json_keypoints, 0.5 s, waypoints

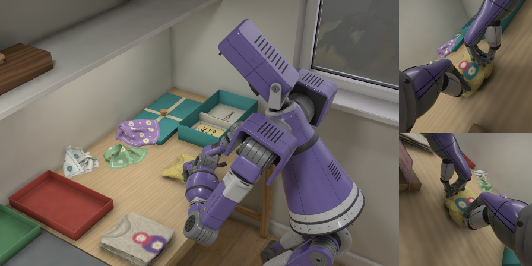R 406 -86 19, 10 5 -99, 86 50 12, 0, tips 15 51 122, 21 62 125, 4 56 124, -12 55 121. L 418 15 18, 10 -6 -99, -86 50 -12, 0, tips 12 -51 121, 21 -47 125, 4 -56 123, -12 -49 122. Base. Camera -424 1304 1281, 44 -70 -55, -85 -53 0
{"right": {"points": [394.1, -92.6, 137.9, 397.7, -91.0, 17.5, 414.9, -81.1, 19.8], "thumb": [15.5, 50.7, 121.5], "index": [21.1, 62.5, 125.0], "middle": [4.3, 56.3, 124.2], "ring": [-12.4, 54.9, 121.3]}, "left": {"points": [406.3, 22.0, 136.8, 409.6, 20.0, 16.5, 426.8, 10.0, 18.8], "thumb": [11.5, -51.4, 121.0], "index": [21.0, -47.5, 124.6], "middle": [4.3, -56.0, 123.0], "ring": [-12.3, -49.5, 121.6]}, "base": [0.0, 0.0, 0.000]}

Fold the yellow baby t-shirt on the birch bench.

{"right": {"points": [395.6, -93.0, 139.3, 397.9, -92.1, 18.9, 415.1, -82.1, 21.0], "thumb": [18.6, 74.2, 108.3], "index": [20.1, 44.2, 118.1], "middle": [4.7, 49.1, 121.1], "ring": [-12.4, 55.0, 121.3]}, "left": {"points": [407.2, 22.2, 140.3, 409.8, 20.5, 19.9, 427.2, 10.4, 22.1], "thumb": [18.4, -73.6, 108.4], "index": [19.3, -31.0, 116.5], "middle": [4.7, -51.8, 121.1], "ring": [-12.4, -49.9, 121.6]}, "base": [-0.1, 0.0, 0.000]}
